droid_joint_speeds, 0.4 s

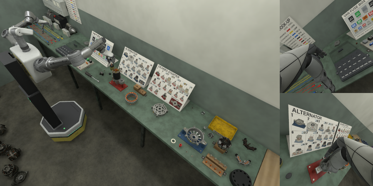R joints 114 88 -114 98 -104 75 -96, 601 -482 241, 0 -1 -100, 61 -79 0, 11, tips 15 31 135, 17 70 135, 7 47 81, -11 43 71. L joints -10 85 43 138 87 -89 42, 432 456 306, 0 0 -100, -100 0 0, 104, tips 9 10 133, 25 -112 135, 6 -113 135, -11 -113 131. Torso joints 702. Base. Camera -175 -1554 1254, 49 43 -76, 67 -74 2

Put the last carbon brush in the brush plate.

[-0.03, 0.03, 0.02, 0.03, 0.00, -0.12, -0.14, 0.89, 0.000, 0.000, 0.000, 0.000, 0.000, 0.000, 0.000, 0.000, 0.000, 0.000, 0.000, 0.000, 0.00, 0.00, 0.00, 0.00, 0.00, 0.00, 0.00, 0.00, 0.000, 0.000, 0.000, 0.000, 0.000, 0.000, 0.000, 0.000, 0.000, 0.000, 0.000, 0.000, 0.000, 0.000, 0.000, 0.000]
